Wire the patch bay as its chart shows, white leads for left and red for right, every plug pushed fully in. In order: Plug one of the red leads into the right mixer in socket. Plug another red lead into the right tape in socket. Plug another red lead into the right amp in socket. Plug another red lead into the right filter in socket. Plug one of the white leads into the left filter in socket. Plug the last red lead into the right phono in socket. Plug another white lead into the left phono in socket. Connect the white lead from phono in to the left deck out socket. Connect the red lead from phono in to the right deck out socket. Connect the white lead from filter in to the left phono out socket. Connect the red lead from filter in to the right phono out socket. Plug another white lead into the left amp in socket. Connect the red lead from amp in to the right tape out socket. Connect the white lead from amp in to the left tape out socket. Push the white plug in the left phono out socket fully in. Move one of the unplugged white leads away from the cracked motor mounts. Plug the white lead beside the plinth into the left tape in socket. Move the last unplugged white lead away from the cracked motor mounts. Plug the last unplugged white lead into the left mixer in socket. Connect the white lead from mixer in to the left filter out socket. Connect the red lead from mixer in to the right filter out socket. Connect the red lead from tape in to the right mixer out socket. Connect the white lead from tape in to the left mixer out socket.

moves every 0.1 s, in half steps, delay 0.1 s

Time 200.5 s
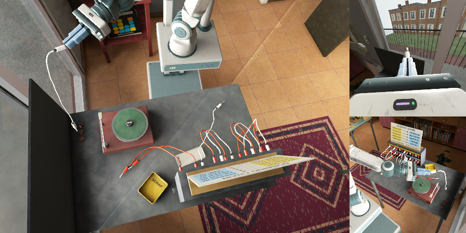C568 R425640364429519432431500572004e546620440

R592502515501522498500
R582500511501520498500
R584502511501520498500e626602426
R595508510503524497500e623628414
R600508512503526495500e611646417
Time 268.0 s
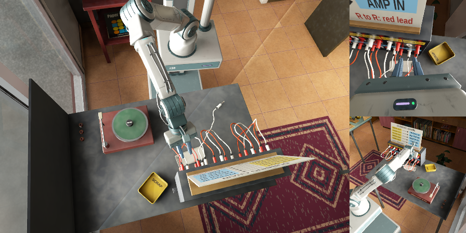C568 R521716297527582450412500452025e474648405

R539508562500460500500e455526517
R536510560500462500500
R536512560500462500500
R540512559500460500500
R538516558502460499500
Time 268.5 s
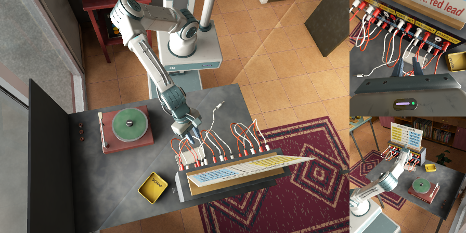C568 R532718313543582462435499424025e464653410

R536516558502462499500
R536516558500462500500
R536518558500462500500
R536520558502460499500e479542485
R535520556500460500500
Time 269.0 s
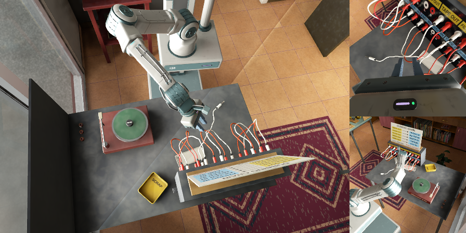C568 R541723328553582480466499406025e457661409

R535520556500462500500
R538520558500462500500
R535522556502460499500
R535522556502460499500
R537524556500462500500
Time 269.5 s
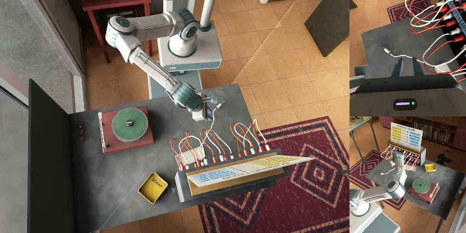C568 R551728344557582501502500400025e455670405

R537524556500462500500
R537526556500462500500e511534468
R537528554500462500500
R537530554500460500500
R533530549500462500500
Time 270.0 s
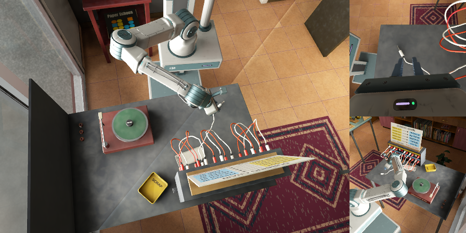C568 R561735358553582521537500407025e457678397

R529530542500464500500
R521528527500470500500
R511526516500480500500
R504516507500490500500
hold
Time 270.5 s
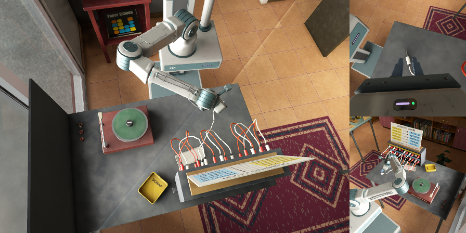C568 R567743366546582534560500420025e463685388

hold
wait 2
R502516501500498500500
R506534505500496500500
R507546504500494500500e506528486
R507548504e506532486
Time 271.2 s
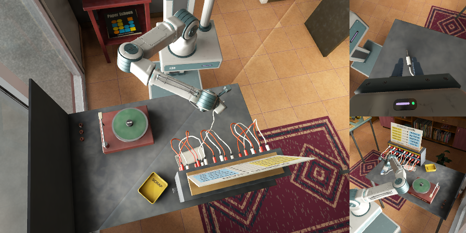C568 R567746367545582535562500421025e464687387

R504538501500498500500
R501524502
R500514500
R500510500
hold
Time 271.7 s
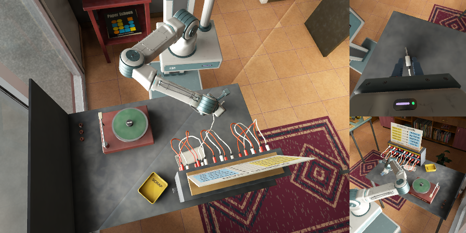C568 R568755368545582536563500423025e465692385

R500506500500500500475
hold
hold
hold
hold
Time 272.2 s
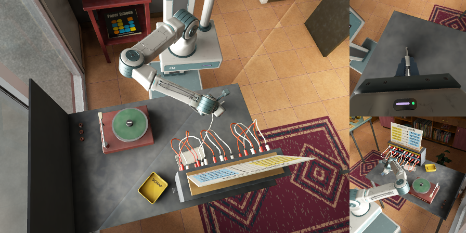C568 R568755368545582537563500423011e465692385

hold
R499488496498506501500
R492470494498514501500
R478458490500524500500
R466460483500532500500
R456466477502536499500
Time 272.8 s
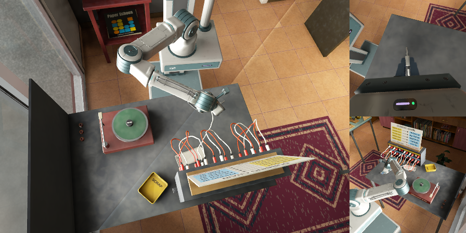C568 R566750366548582531556500417011e462688389

R451468477500538500500e456474557
R448468472500538500500
R446470472500536500500
R445472470500536500500
R447472470500538500500
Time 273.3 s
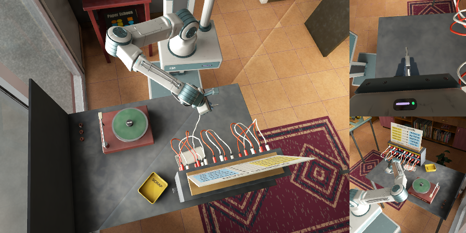C568 R553741360555582514524500403011e451680404

R449472467500538500500
R448472465500538500500
R449474463500536500500
R451474462500536500500
R455474459500538500500e497472534
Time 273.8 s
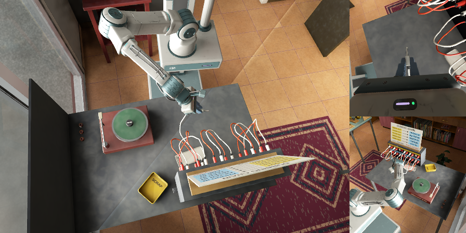C568 R539734351557582494490500401011e446671417

R457472459500538500500e501470531
R460474456500536500500e509464524
R462476455500536500500
R463476452500538500500
R467476451500538500500
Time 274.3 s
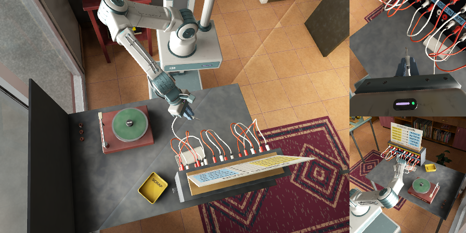C568 R527727339552582475457500410011e448662425

R472478448498538501500
R475480445498538501500
R479482444500538500500
R484486440500536500500
R492488436500536500500
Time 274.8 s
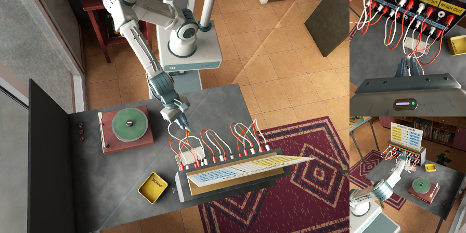C568 R520721325540582459428500431011e457650425

R495492435500538500500e560466464
R503496432500538500500
R508502429500538500500
R513506430500536500500
R514508433498532501500
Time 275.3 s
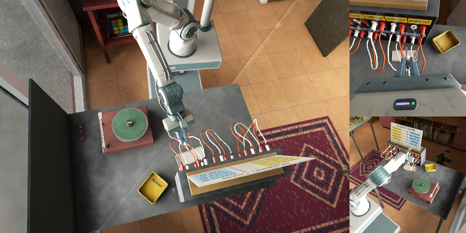C568 R519720307524582448409501459011e474641414

R513510444498524501500
R510510457501514502500
R504508478501506502500
hold
hold
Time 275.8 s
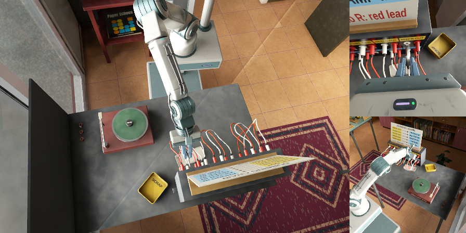C568 R522722294513582444403500477011e486641404

hold
R502500499
hold
R500500500
hold
R499500498
R503500489
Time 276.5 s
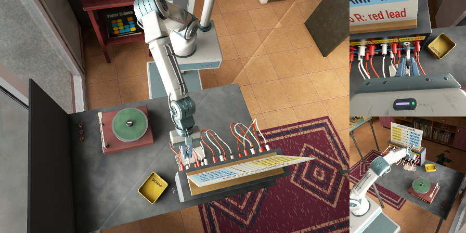C568 R522722294513582444403499477011e487641404

R506502479e495518483
R508502477e496520480
R505502480e499514484
R506500484e503508489
Re501502496
